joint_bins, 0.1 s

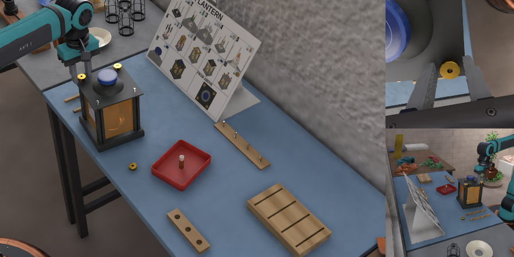R joints 6 -9 103 0 86 -74, 559 -54 1018, 0 0 -100, -92 38 0, 34. Base. Camera -427 -956 2105, 63 33 -70, 50 -86 4

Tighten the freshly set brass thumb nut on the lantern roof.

128 128 128 128 128 87 79 128 128 128
